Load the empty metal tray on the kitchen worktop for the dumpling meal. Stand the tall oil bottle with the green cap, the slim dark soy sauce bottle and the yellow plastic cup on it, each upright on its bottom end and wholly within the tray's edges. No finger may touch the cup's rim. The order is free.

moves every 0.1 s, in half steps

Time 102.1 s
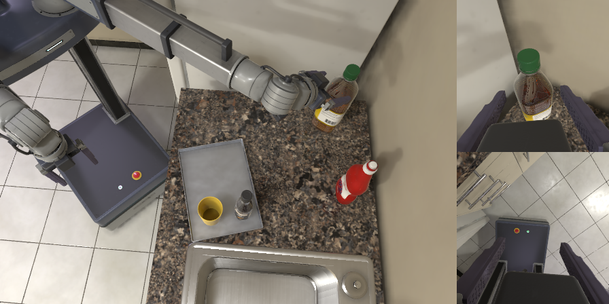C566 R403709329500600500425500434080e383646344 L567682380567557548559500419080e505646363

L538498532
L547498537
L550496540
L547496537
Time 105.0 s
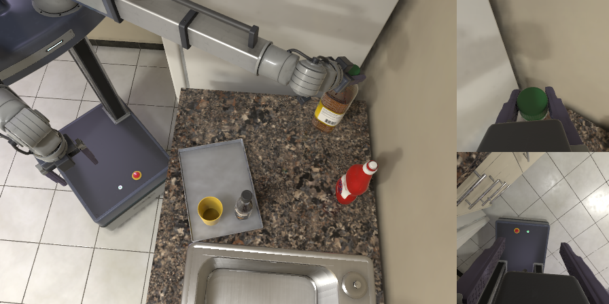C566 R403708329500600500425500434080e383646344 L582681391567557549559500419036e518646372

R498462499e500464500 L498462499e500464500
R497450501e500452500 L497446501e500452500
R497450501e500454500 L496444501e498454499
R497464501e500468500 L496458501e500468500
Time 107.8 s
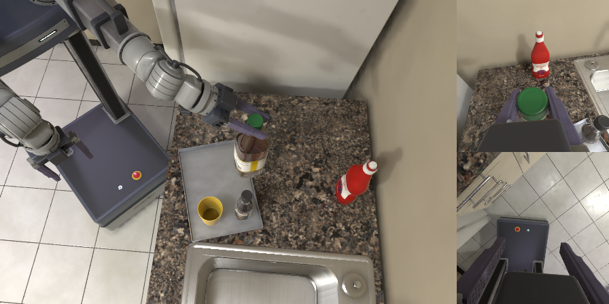C566 R403699329500600500425500434080e383636344 L519672343582556488485500401036e450636369

L430496451500524500500
L442496460500520500500
L455496470499516502500
L469498479499510502500
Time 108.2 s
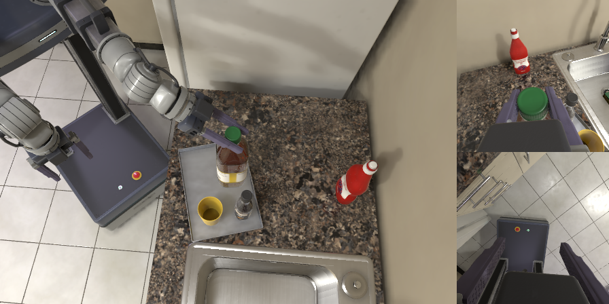C566 R403699329500600500425500434080e383636344 L507672335579556476472500404036e442636369

L482496490
L491496495500502500500
hold
hold
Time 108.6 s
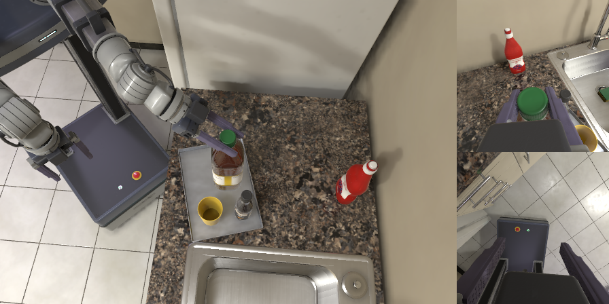C566 R403699329500600500425500434080e383636344 L505672333579556475470500405036e440636369

hold
hold
hold
L497498503
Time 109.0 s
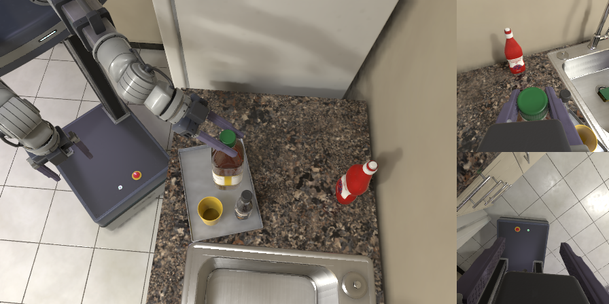C566 R403699329500600500425500434080e383636344 L505672333579556475469500405036e441636369

hold
hold
hold
R498500499 L497498501
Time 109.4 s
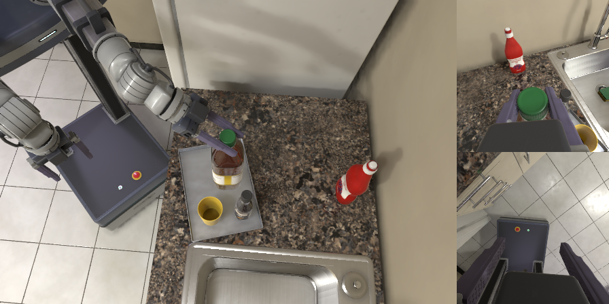C566 R403699329500600500425500434080e383636344 L505672333579556475470500405036e441636369

R498510499e498512499 L497508501e500512500
R497526501e498528499 L497524501e500528500
R497540501e500542500 L497540501e500542500
R499546502e500548500 L498544499e500548500
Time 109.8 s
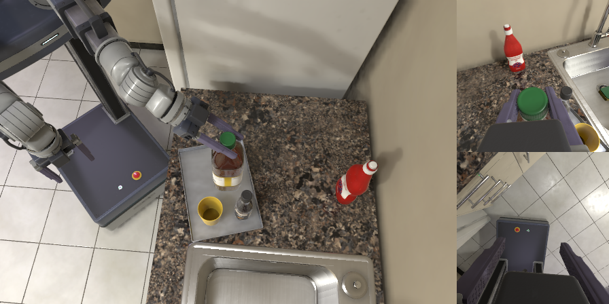C566 R403703329500600500425500434080e383641344 L505676333579556475469499405036e441641369

R500538500e500540500 L497536501e500540500
R500522500e500524500 L497520501e503524499
hold
L497502501501500503500
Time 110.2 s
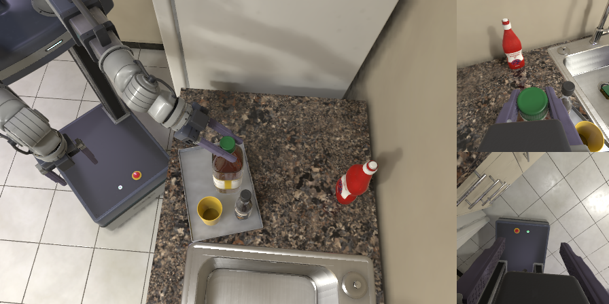C566 R403708330500600500425500434080e383646344 L505681334579556474469499405036e440646369

hold
R500500500
L498502499
L500506500501500503526
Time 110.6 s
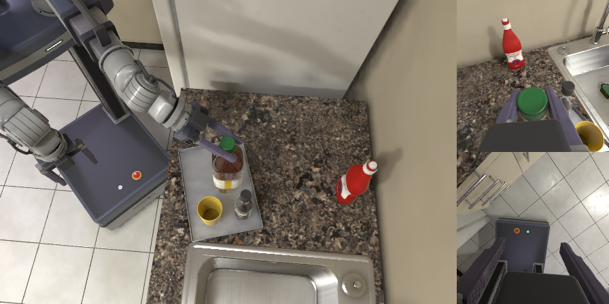C566 R403708330500600500424500434080e383646344 L505681333579556474469499405036e441646369

hold
hold
hold
hold
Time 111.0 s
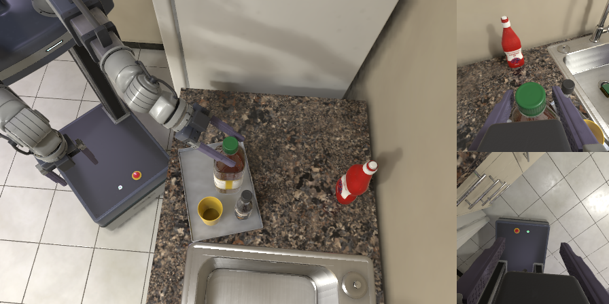C566 R403709329500600500424500434080e383646344 L505682333578557474469500405060e441646369

hold
hold
hold
L484498505501500498518
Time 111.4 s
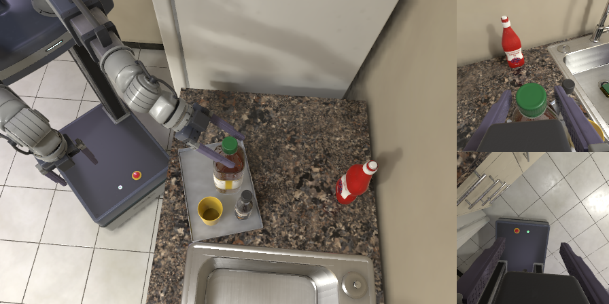C566 R403708329500600500425500434080e383646344 L505682333578557474469500405062e441646369

L465498510
L441498518
L429498525
L422498527
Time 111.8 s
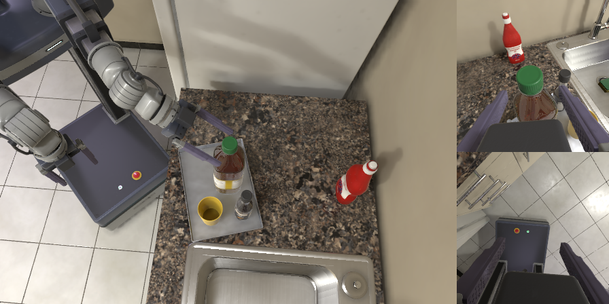C566 R403708329500600500424500434080e383646344 L496681336578557475469500405079e432646373

L424500525
L439500520
L458500513
L479500508
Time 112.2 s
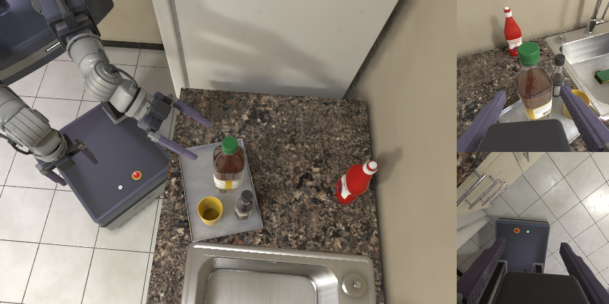C566 R403708329500600500425500434080e383646344 L484681340578557475469500405080e422646378

hold
L498500499
hold
hold
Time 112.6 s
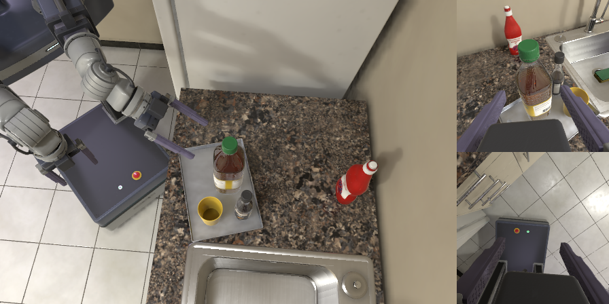C566 R403708329500600500425500434080e383646344 L483681341578557475469500405080e421646378

hold
hold
hold
hold
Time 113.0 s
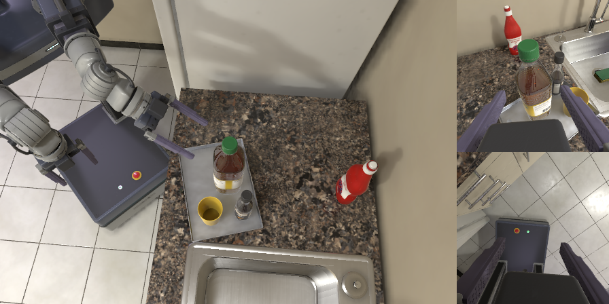C566 R403708329500600500424500434080e383646344 L483681341578557475469500405080e421646378

done
